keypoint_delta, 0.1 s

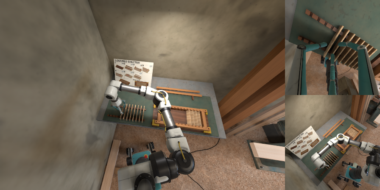R -200 904 368, 8 100 -2, 99 -9 -13, 46, tips 0 -29 199, 26 15 199, -26 15 200. Base. Camera 996, 0 86 50, 100 0 0

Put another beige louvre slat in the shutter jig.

R498513501503499500494501501t500500501i500500500m500500500 B500500500
